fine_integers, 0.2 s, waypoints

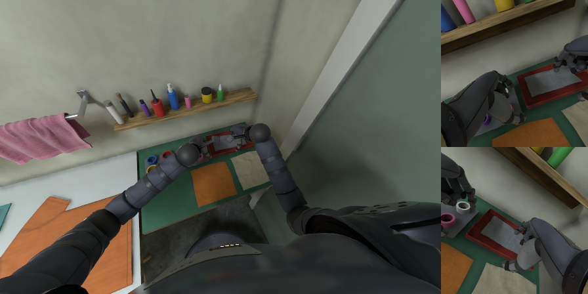R 543 -185 84, 9 11 -99, 99 7 10, 48, tips 15 4 124, 15 89 125, 6 44 74, -10 41 66, -22 39 59. L 533 -47 85, 13 -37 -92, -99 -12 -9, 47, tips 15 -4 125, 15 -89 126, 6 -44 74, -10 -41 66, -21 -39 60. Base. Camera 122 -17 652, 58 -14 -81, -23 -97 0
54322,-18519,8424,-21183,-22935,-2201,4776,1520,374,12415,1543,8901,12517,637,4399,7437,-962,4069,6577,-2168,3923,5917,53306,-4726,8511,21585,-19389,5156,4741,1481,-411,12458,1486,-8934,12572,636,-4369,7443,-1000,-4053,6623,-2118,-3888,5987,0,0,0

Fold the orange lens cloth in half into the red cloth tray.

51233,-16662,8208,-20953,-22846,-1983,4765,1514,386,12417,1547,8921,12516,637,4401,7447,-963,4075,6541,-2132,3948,5842,50216,-2873,8190,21486,-19382,4789,4721,1475,-423,12460,1490,-8954,12571,634,-4370,7453,-1004,-4066,6606,-2031,-3882,5934,-3,0,-3
